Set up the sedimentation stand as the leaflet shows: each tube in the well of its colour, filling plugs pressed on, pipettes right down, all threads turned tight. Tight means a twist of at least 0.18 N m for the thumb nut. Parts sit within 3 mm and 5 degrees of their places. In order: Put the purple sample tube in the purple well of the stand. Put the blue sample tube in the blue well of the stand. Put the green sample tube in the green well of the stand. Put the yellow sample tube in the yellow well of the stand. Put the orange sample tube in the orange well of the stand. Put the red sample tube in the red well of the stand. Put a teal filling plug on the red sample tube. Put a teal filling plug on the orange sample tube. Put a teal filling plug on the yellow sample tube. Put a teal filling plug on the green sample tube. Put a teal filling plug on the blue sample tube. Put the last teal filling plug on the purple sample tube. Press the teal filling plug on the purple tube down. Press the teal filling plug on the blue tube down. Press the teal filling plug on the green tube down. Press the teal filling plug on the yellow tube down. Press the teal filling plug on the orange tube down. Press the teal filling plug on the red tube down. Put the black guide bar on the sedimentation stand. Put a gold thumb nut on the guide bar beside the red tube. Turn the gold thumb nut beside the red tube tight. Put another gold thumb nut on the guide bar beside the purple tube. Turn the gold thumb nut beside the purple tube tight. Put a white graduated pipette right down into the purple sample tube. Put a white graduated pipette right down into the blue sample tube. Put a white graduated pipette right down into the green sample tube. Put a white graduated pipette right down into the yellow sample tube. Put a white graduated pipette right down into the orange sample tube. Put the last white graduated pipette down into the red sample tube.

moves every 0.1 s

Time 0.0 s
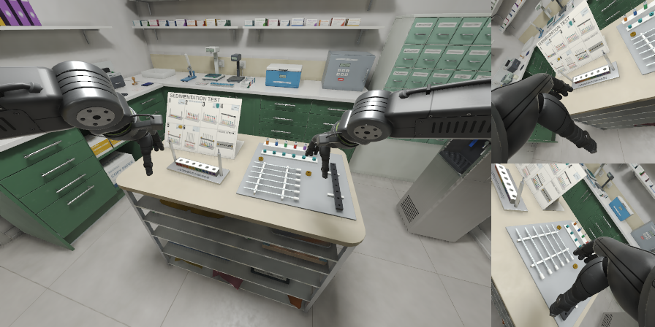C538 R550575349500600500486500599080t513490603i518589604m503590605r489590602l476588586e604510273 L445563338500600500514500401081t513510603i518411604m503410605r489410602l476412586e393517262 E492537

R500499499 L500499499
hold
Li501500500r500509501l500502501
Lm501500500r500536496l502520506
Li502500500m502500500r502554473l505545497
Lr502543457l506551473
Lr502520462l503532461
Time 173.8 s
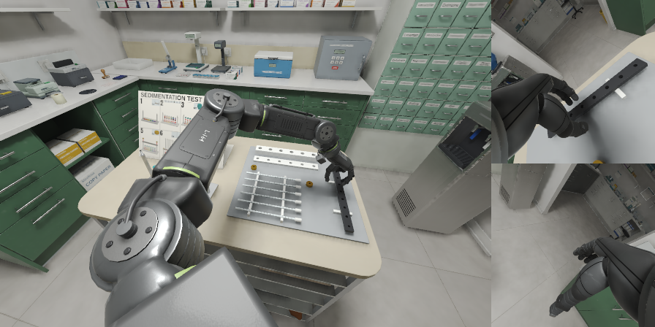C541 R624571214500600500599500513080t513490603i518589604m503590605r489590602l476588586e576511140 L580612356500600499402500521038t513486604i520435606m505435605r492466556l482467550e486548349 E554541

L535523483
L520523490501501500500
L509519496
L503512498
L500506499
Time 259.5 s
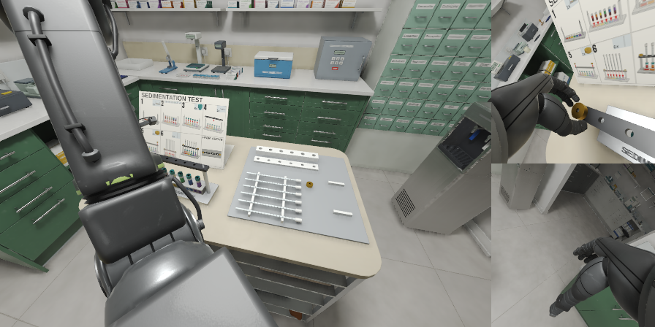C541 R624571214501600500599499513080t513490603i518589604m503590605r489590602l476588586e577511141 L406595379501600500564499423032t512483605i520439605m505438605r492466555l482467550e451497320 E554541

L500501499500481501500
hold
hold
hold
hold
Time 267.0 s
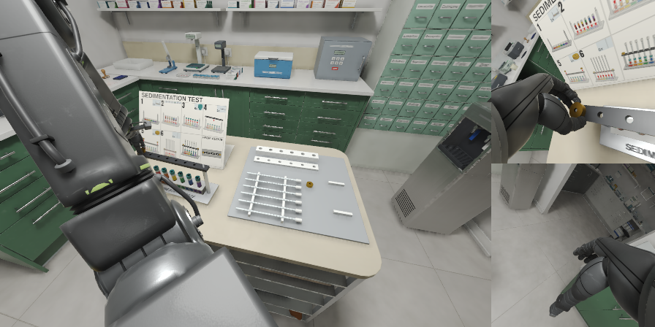C541 R624571214500600500599500513080t513490603i518589604m503590605r489590602l476588586e577511141 L406596380500600499532499405020t513478604i521445606m505445605r492467551l482467546e434499310 E554541

L499500498501563500500t500489497r500500498l500500498
L499500498500564500500t500488497r500499498l500500498
L499500498500564500500
L499500498500564500500i498507498l500499499
L499500498500564500500r499499499
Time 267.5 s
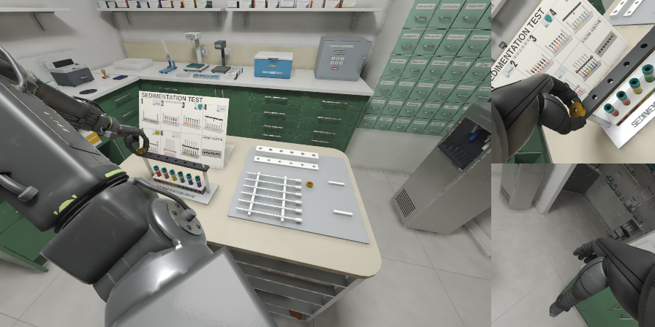C541 R624571214500600500599500513080t513490603i518589604m503590605r489590602l476588586e577511141 L406596380500600500448500415019t514477604i520445605m505446605r492466548l482466544e417512305 E554541

L499500498499561500500
L499501498499557500500
L499501498499544500500t496490497r500499499l500499499
L499501497499528500500
Lt493491497i500509498r500499499
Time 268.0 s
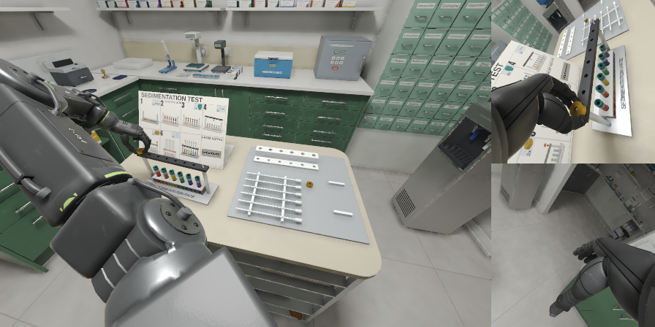C541 R624571214500600500599500513080t513490603i518589604m503590605r489590602l476588586e576511140 L406596379500600500405500469019t515476604i519443606m505446605r491464547l482465543e414526314 E554541

hold
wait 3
L499500498t499496499i500504499m500503499
Lt501500500i499500500m500501500
Lt500501500i500499500m500499500
Lt500502500i500498500m500498500
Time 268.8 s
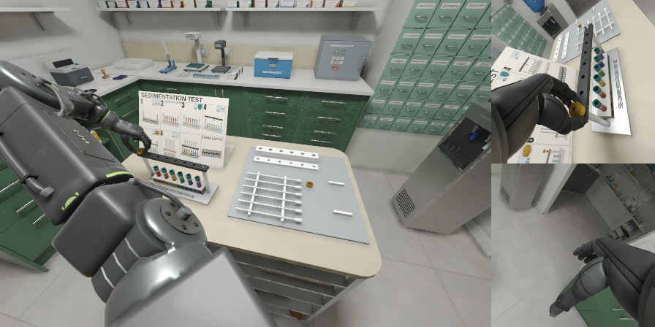C541 R624571214500600500599500513080t513490603i518589604m503590605r489590602l476588586e576511140 L406596379500600500404500473022t514477604i520442606m505443605r491464547l482464542e415527315 E554541

Lt499502500i500498500m500498500
Lt500503500i500497500m500498500
Lt500504500i500495500m500496500r500501503l500501503
Lm501495500l500501502
Lt499503501i500496500r500502506l501502505
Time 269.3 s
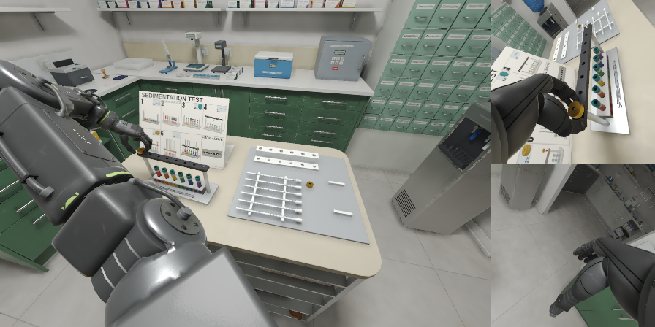C541 R624571214501600500599499513080t513490603i518589604m503590605r489590602l476588586e577511141 L406596379500600500404500473031t513481604i520438605m505438605r492465549l482465545e415527315 E554541

Lm501497500r500500504l500501502
L501500500500493500500r500500502l501502503
L501499500500482500500r500500502l500501502
L500498499500466500500m500501500
L500498499501452500500i501499500r500500502l500500501
